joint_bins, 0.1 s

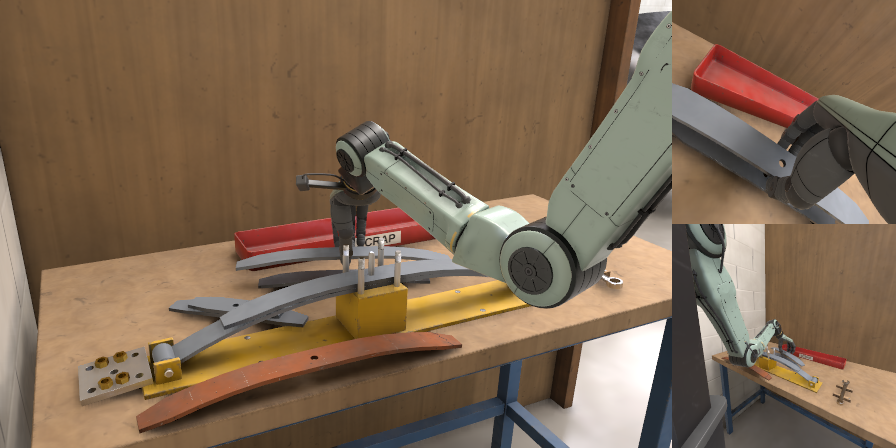R joints 14 19 90 -23 -78 36, 665 -211 68, 1 -2 -100, 62 -78 2, 39, tips 20 28 148, 27 86 150, 5 86 150, -16 103 145. Torso joints 734. Base. Camera 85 653 516, 53 -77 -35, -82 -57 0

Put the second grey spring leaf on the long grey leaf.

128 127 134 129 123 126 53 128 128 128 128 128 128 128 128 128 128 128 128 128 128 128 128
